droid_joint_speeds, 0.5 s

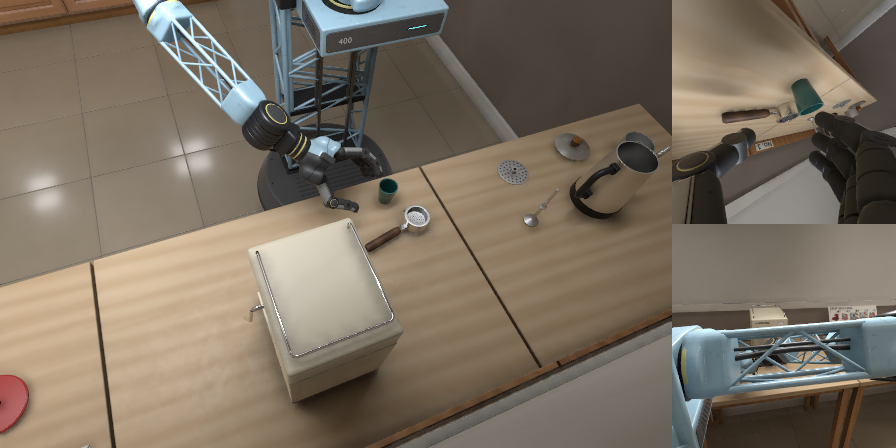R joints 101 83 62 131 -41 25 -140, 497 -128 105, 44 70 -57, -62 69 37, 76, tips 0 -51 176, 30 48 178, 0 48 178, -30 48 178. Torso joints 565. Base. Camera 1026 -452 958, -45 23 -86, 35 93 6

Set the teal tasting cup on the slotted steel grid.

[-0.23, -0.32, -0.23, 0.32, -0.52, -0.54, -0.15, 0.50, 0.000, 0.000, 0.000, 0.000, 0.000, 0.000, 0.000, 0.000, 0.000, 0.000, 0.000, 0.000, -0.001, 0.000, 0.000, 0.000]
